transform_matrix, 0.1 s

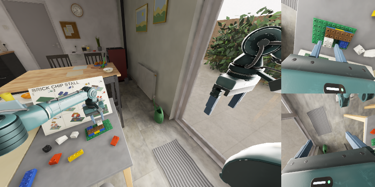R 274 -382 315, 0 0 -100, 0 100 0, 110. L 602 109 66, -1 0 -100, -29 96 0, 42. Base. Camera 114 -27 540, 80 -25 -54, -30 -95 0
right matrix: -1.000 0.000 0.000 0.274 0.000 1.000 0.000 -0.382 0.000 0.000 -1.000 0.315; gripper: 0.110
left matrix: -0.958 -0.288 -0.007 0.602 -0.288 0.958 0.001 0.109 0.007 0.003 -1.000 0.066; gripper: 0.042
base: 0.000 0.000 0.000

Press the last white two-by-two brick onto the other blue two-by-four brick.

right matrix: -1.000 0.000 -0.001 0.274 0.000 1.000 0.000 -0.382 0.001 0.000 -1.000 0.315
left matrix: -0.928 -0.373 -0.007 0.597 -0.373 0.928 0.001 0.128 0.006 0.004 -1.000 0.101
